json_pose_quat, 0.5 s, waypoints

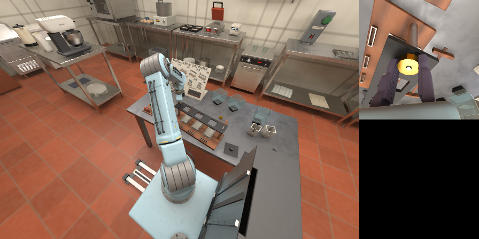R 356 -485 160, 0 0 -100, 58 -81 0, 29. Base. Camera -20 119 778, 34 -55 -76, -85 -52 0
{"arm": {"position": [0.356, -0.485, 0.160], "rotation": [0.001, -0.952, -0.305, -0.002], "gripper": 0.029}, "base": [0.000, 0.000, 0.000]}

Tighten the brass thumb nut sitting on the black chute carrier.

{"arm": {"position": [0.339, -0.489, 0.161], "rotation": [-0.002, -0.973, 0.232, 0.002], "gripper": 0.001}}
